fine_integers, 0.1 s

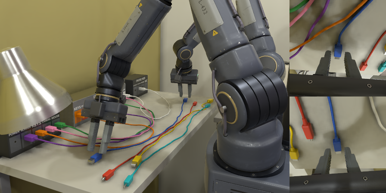R 396 -383 36, 6 -42 -91, 99 15 0, 27. L 416 254 32, -1 42 -91, -100 -1 0, 27. Base. Camera -4 818 345, 43 -87 -25, -89 -45 0
39628,-38310,3616,18186,21076,-4026,2703,41615,25400,3173,-19896,19743,4440,2703,0,0,0

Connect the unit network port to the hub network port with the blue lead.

39563,-38078,2071,17907,21285,-3969,2703,41651,25650,1993,-19913,19709,4496,2703,-24,-8,0
